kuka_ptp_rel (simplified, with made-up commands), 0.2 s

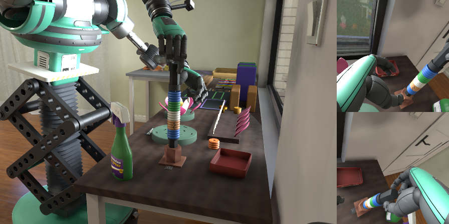R joints 127 33 -114 112 73 -90 120, 522 -122 280, 2 1 -100, 73 -68 1, 20, tips 15 23 125, 15 71 126, 6 44 74, -10 41 66, -21 40 59. L joints 39 40 -50 113 38 -38 76, 516 -18 175, 0 -80 -60, -100 -1 1, 55, tips 15 -12 124, 23 -82 125, 6 -82 125, -10 -40 66, -21 -39 60. Torso joints 186. Base. Camera 800 -821 370, -38 88 -28, 92 40 2

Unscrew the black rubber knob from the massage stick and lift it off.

R: PTP_REL {A1 -1.20, A2 -7.23, A3 -0.34, A4 -10.21, A5 10.44, A6 -8.57, A7 16.46}
R: GRIP(20.2)
L: PTP_REL {A1 0.07, A2 0.01, A3 0.06, A4 0.14, A5 -0.02, A6 -0.15, A7 0.07}
L: GRIP(55.6)
